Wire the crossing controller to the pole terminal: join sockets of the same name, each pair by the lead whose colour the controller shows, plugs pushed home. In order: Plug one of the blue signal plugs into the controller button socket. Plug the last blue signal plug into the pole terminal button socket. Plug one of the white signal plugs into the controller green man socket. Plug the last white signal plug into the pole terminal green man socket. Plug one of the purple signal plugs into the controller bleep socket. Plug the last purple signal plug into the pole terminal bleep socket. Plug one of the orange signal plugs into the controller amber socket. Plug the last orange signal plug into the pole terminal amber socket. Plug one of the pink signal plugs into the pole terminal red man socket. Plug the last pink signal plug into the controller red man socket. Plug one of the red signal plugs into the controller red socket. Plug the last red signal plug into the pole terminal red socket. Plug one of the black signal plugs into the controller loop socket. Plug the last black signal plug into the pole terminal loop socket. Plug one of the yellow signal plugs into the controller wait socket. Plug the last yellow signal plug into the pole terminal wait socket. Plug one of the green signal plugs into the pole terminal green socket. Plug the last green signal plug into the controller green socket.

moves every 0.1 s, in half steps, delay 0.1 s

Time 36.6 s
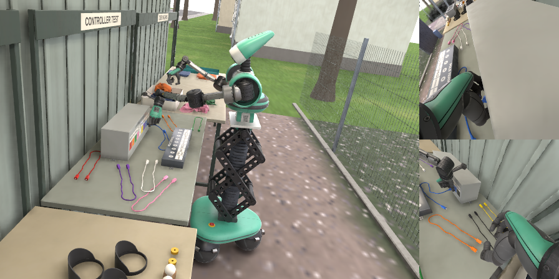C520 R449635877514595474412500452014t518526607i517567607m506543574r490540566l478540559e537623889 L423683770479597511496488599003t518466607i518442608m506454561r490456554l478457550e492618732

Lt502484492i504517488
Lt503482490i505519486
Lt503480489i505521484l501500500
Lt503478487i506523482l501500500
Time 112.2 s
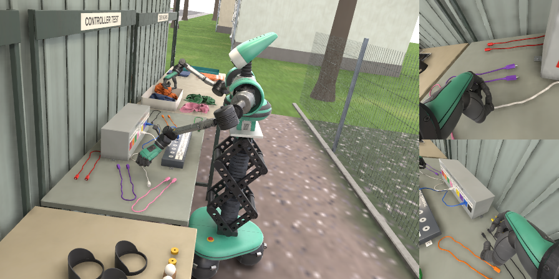C520 R446636837514595474412500452014t518526607i517567607m506543574r490540566l478540559e534624850 L437688638485597516575501566000t517458606i519449608m507455563r490457556l478458551e530603610

L500446500t500508499i499490499m499500507r500502506l501501504
L500456500t500517501i498482501m499501509r500503507l501502505
L500470500t500516502i498483502r500501507l500501503
L500486500t500511502m500501504l500500502
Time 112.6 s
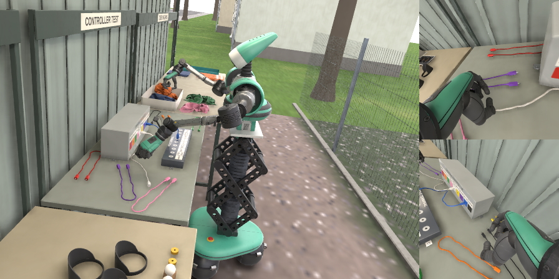C520 R446636837514595474412500452014t518526607i517567607m506543574r490540566l478540559e534624850 L437678638485598516575500566007t517468606i518436608m506456571r490460562l479460555e533600608

Lt500504500m500500502r500500502l500500502
Li499500500r500500501
Lt500500499i500501500m500500501r500500501l500500502
Ll500500501
hold
L498494500500502500500t500499500i500501500
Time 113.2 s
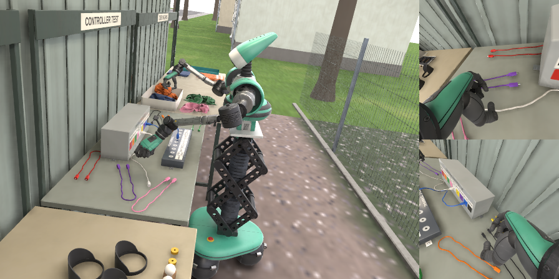C520 R446636837514595474412500452014t518526607i517567607m506543574r490540566l478540559e534624850 L437677638485598516575500566016t517475606i517431608m506456574r490460566l478460558e534600608

L494484500500506500500l501501501
L488464498502514500500
L482442499502526500500
L478426499504538500500
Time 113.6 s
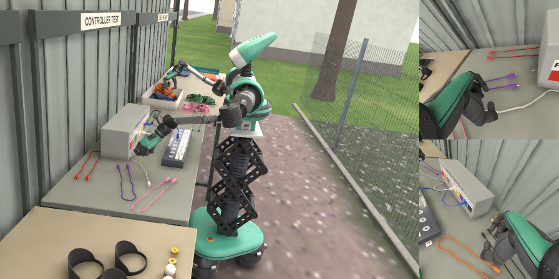C520 R446636837514595474412500452014t518526607i517567607m506543574r490540566l478540559e534624850 L436674638486598517578500562014t517474606i517432608m506456574r490460566l479461559e534599608

L480424499504548500500
L484428494504552500500
L490434494504554500500
L494442494504556500500
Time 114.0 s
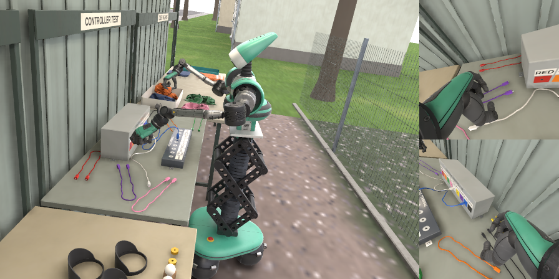C520 R446636837514595474412500452014t518526607i517567607m506543574r490540566l478540559e534624850 L432659638493597523594499535014t517474606i517432608m506456574r490460566l479461559e538596606

L500450494504556500500
L506458494504554500500
L510464494504554500500
L512470496504556500500e482492505
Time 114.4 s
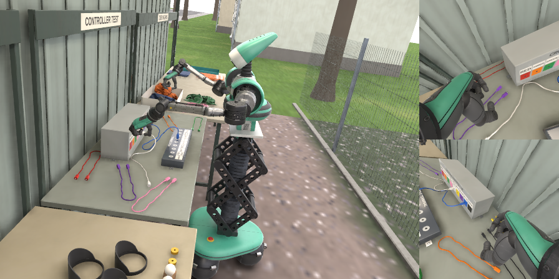C520 R446636837514595474412500452014t518526607i517567607m506543574r490540566l478540559e534624850 L432647636503596526600499493014t517474606i517432608m506456574r490460566l479461559e537595606

L514476496506556502500e476492507
L518482493506552502500
L526490489504544500500
L530498489502532500500
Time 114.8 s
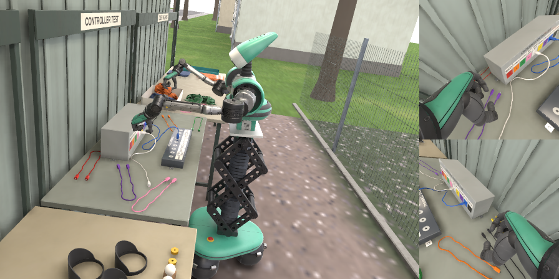C520 R446636837514595474412500452014t518526607i517567607m506543574r490540566l478540559e534623850 L435642634513596526590500457014t517474606i517432608m506456574r490460566l479461559e534594608

L526510489
L518514493
L510510498
hold
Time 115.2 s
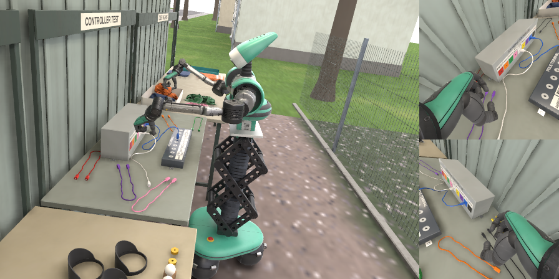C520 R446636837514595474412500452014t518526607i517567607m506543574r490540566l478540559e534623850 L440644633515596525585500448014t517474606i517432608m506456574r490460566l479461559e536595607

hold
hold
B500502500
L500498500 B500507500
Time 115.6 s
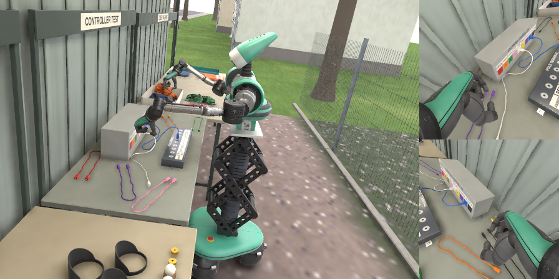C520 R446636837514595474412500452014t518526607i517567607m506543574r490540566l478540559e534623850 L440644633515596525585500448014t517474606i517432608m506456574r490460566l479461559e536595607

B500516500
B501525500
B501534500
B501541500
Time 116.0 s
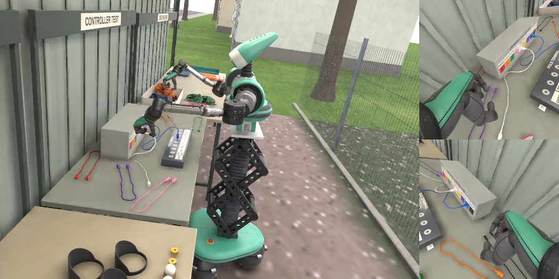C520 R445636831514595473412499452014t518526607i517567607m506543574r490540566l478540559e534623844 L440644626515596525585500448014t517474606i517432608m506456574r490460566l479461559e535595601

B500547500
B501552500
B501557500
B501559500
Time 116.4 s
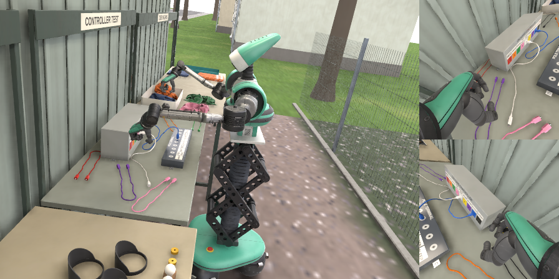C520 R444636807514595473412499452014t518526607i517567607m506543574r490540566l478540559e533623819 L439644602515596525585500448014t517474606i517432608m506456574r490460566l479461559e534595576

B501560500
B501560500
B501559500
B501555500
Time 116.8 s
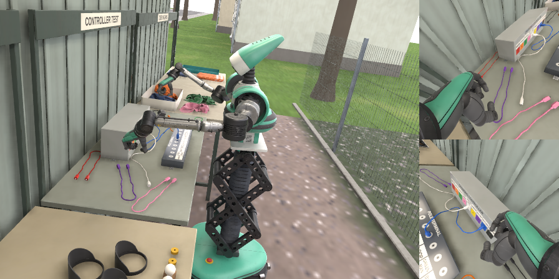C520 R443636784514595474412500452014t518526607i517567607m506543574r490540566l478540559e532623800 L438644580515596525585500448014t517474606i517432608m506456574r490460566l479461559e534595557

B501550501
B501544501
B501538500
B500530499
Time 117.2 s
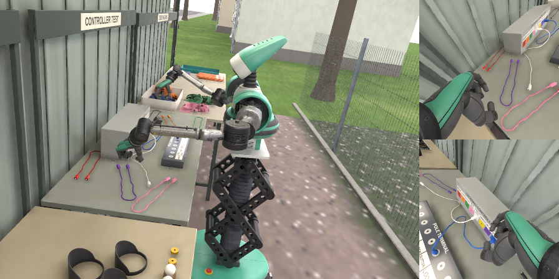C520 R442635763514596474412500452014t518526607i517567607m506543574r490540566l478540559e531623778 L437644559515595526586500448014t517474606i517432608m506456574r490460566l479461559e533595536

B500522500
B500513500
hold
hold
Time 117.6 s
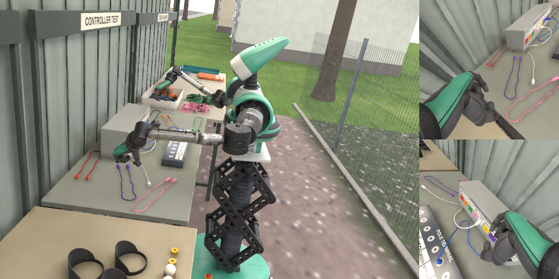C520 R442635755514596474412500452014t518526607i517567607m506543574r490540566l478540559e530623769 L437644551515595526586500448014t517474606i517432608m506456574r490460566l479461559e532595526

hold
hold
hold
hold
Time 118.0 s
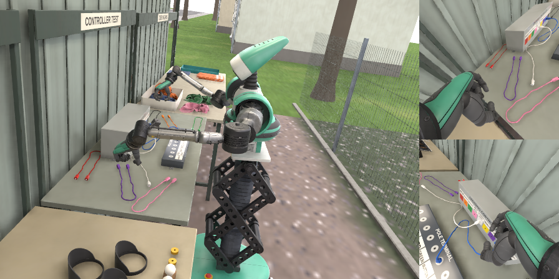C520 R442636756514595474412500452014t518526607i517567607m506543574r490540566l478540559e531623769 L437644552515596525585500448014t517474606i517432608m506456574r490460566l479461559e532595526

hold
hold
hold
R502494490
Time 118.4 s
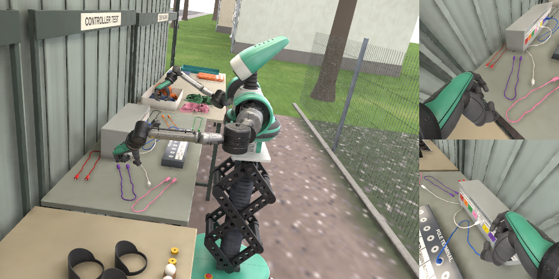C520 R442636756514595474412500452014t518526607i517567607m506543574r490540566l478540559e531623768 L437644551515596525586500448014t517474606i517432608m506456574r490460566l479461559e532595526

R501486472
R502482444500504500500
R506484418500506500500
R507488398500506500500
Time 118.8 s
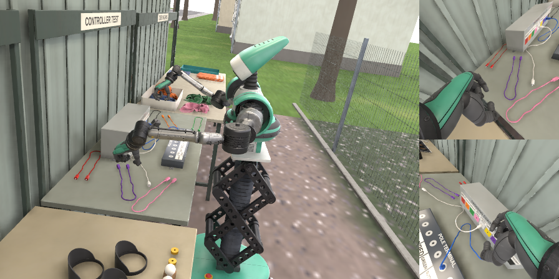C520 R442633748514596474411500454014t518526607i517567607m506543574r490540566l478540559e531624768 L437644551515596525586500448014t517474606i517432608m506456574r490460566l479461559e532595526

R507492386500506500500
R507496380500506502500
R509500378
R509502378498504500500
